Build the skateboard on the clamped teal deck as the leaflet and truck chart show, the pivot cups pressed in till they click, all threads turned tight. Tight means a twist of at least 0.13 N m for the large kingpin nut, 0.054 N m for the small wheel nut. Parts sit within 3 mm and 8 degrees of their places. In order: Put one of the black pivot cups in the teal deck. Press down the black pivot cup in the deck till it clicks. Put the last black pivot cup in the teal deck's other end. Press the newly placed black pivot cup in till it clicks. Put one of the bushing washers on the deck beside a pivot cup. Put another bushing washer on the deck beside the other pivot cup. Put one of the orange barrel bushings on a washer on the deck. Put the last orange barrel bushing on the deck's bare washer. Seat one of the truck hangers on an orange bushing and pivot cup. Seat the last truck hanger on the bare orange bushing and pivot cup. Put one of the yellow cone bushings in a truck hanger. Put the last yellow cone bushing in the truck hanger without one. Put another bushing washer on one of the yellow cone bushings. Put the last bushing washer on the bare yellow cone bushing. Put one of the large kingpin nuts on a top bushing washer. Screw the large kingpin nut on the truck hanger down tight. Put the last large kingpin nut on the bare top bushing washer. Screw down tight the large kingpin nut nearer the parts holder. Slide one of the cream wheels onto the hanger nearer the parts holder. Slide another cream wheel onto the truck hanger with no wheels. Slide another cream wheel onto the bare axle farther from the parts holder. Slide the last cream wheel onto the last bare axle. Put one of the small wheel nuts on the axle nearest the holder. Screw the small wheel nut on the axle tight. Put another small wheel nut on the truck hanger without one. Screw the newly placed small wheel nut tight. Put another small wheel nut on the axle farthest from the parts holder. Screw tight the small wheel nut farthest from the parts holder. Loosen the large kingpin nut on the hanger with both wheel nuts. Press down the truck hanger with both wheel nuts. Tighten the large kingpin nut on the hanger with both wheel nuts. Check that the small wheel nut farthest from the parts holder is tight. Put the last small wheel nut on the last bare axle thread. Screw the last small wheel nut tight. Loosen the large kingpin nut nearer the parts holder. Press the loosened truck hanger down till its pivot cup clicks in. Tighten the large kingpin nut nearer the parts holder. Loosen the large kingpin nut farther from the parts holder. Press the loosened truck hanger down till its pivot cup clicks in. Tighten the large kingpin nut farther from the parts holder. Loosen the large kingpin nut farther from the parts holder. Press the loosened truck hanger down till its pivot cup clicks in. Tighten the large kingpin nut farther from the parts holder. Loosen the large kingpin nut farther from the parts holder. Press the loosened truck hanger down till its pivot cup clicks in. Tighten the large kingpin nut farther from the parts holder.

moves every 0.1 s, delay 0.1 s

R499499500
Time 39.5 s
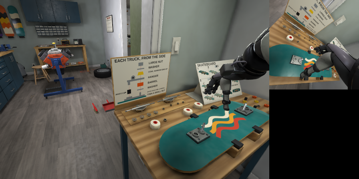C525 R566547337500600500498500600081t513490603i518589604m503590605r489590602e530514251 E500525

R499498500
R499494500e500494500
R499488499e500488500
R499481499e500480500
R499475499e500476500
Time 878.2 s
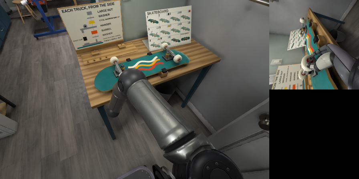C551 R487633374486460590571559538015t513520604i513558605m505537562r492534555e499570314 E475552

hold
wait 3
R499498499t500504500i500495500
R499498498500500501500
Rt500504500i500495500
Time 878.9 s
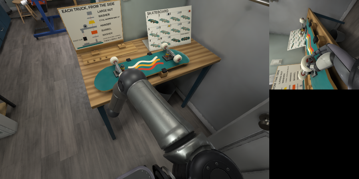C551 R487633374486460590571560538014t513521604i513558605m505537562r492534555e499571314 E475552

R499498498499500502500t500504500i501495500
R499499499499500502500i501495500
R499499499499500502500t500503500i501495500
R500499499499500502500t499504500i500495500
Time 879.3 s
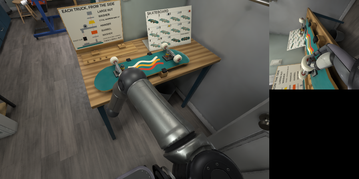C551 R487633374487460591570561537006t513526604i513551605m505537562r492534555e500570314 E475552

R499499499498500504500t500502500i500499500
R498498498493500514500t500503499i500496498
R496497498487500525500t501508497i501491496m500500498r500500498
R496496498481500536500t501511496i502488495m500500497
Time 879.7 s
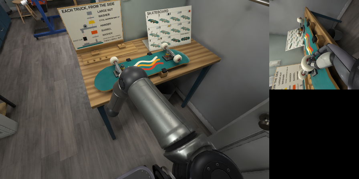C551 R487633374489462592566566535004t513527605i513550606m505537562r492534555e501568315 E475552

R495496497478499542500i502489496r500500497
R496495497477499545500m500500497
R497495497477499546500m500500497r500500498e559468508
R497495498476500546500r500500498
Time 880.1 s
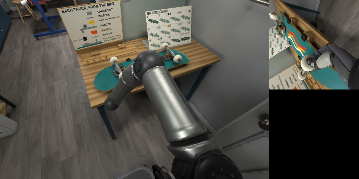C551 R486633374501483599530594516003t513527604i514548605m505537559r492534552e514556319 E475552

R498495498476500546500m500500497r500500498
R499494498476499546500
R499494499476499546500i501491497m500500498r500500498
R500495499476499546500m500500498r500500498
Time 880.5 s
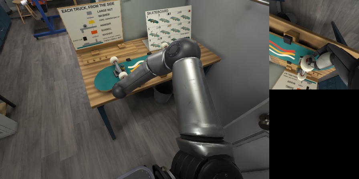C551 R486632374503512599478597489003t513527604i514547605m505537556r492534550e536550320 E475552

R500495499476499546500
R501496500476499546500
R502496500476499546500m500501498r500501499
R502497500477499546500
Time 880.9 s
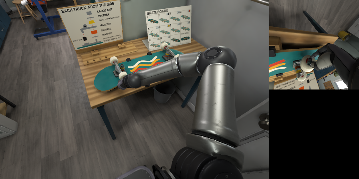C551 R485632373489538592434566465004t512526604i514547605m506537554r492534548e559555318 E475552

R502498501477499546500
R502499501477499546500
R502499501476500546500t502512497i501493498r499501499e513532496
R502500501476500546500
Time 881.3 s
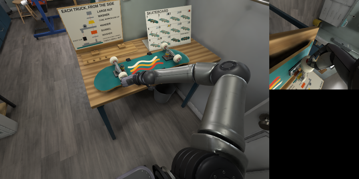C551 R486631374465549579412512453004t512526604i514546605m506538553r492535548e570564314 E475552

R503501501476499546500
R502502501476499546500
R501503501478499544500t503512497i501492497r500501500
R500503500484500532500
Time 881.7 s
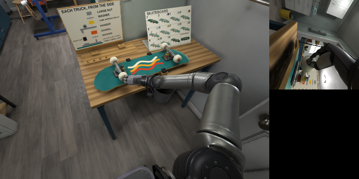C551 R486631374439545566421454458004t512526604i513547605m506538553r491536547e571575314 E475552

hold
hold
hold
hold
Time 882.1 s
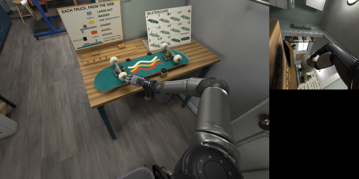C551 R487631374428535560438429466004t512527604i513548605m506538553r491537547e568581315 E475552

hold
R499501499500500498500t502506498i501495498
R500501499501500496500t500501500i500499500
R500501499504500492500t500498500i500501500
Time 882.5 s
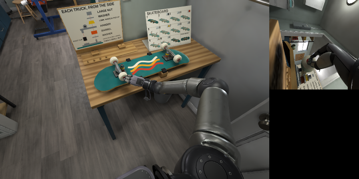C551 R487631374428535560438429466004t512527604i513548605m506538553r491537547e567581315 E475552

R499500499507500486500t500497500i500502500
R497499499515500472500t500496500i500503499
R496498498522500456500t500493500i499508499m500500502r500499502
R495498497528500445500t500496500i499509499m500499503r500498505
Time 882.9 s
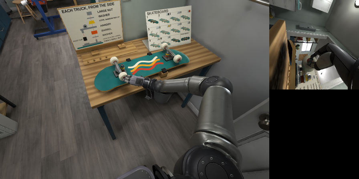C551 R487632374434540563428442462008t512525604i513551606m506538553r491537547e569578315 E475552

R495498497531500441500t501497500i500506500m500499506r501498505
R496499497532500439500m500499504r501498506
R496500497532500439500t501500500m500500505
R497501497532501439500i500499500m500500504r500500503
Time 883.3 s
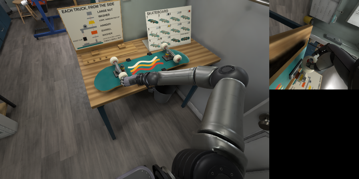C551 R486632374463549579412510453015t512520604i513559605m506537558r492534552e570565314 E475552

R498502497532501439500m500500504
R498503498532501438500m500500502
R498503498532501438500r500500501
R498504499532501439500
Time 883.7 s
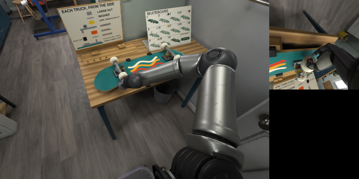C551 R486633374493531595445578470015t513520604i513558605m506537562r492534555e555554319 E475552

R499504499532501439500
R500505499532501439500e399519494
R500505499532501439500e405532487
R500504499533501439500
